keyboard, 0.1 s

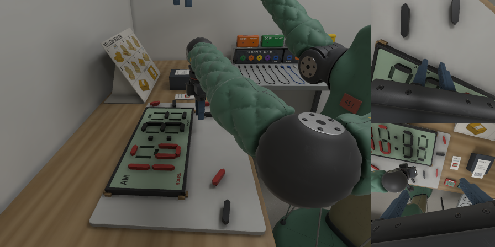R -13 41 867, 0 100 0, -33 0 94, 110. L 38 381 726, 0 100 0, 20 0 -98, 24. Camera 450, -1 50 87, 100 3 0

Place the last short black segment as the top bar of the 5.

L> d24 w1 q4
